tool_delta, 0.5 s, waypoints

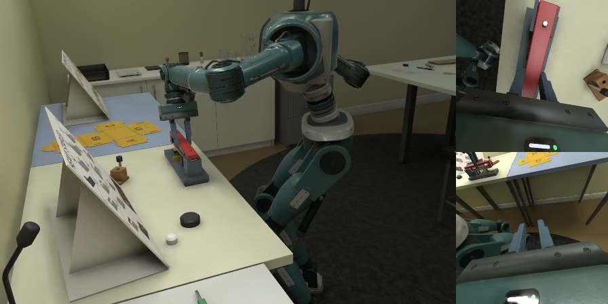R 242 399 1856, -76 47 -46, -52 0 86, 25. L -156 438 1192, 9 97 -24, -94 0 -35, 28. Base. Camera 524, -1 37 93, 100 4 0

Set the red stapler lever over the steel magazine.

R500500500 L501501502500500500515 B500500500
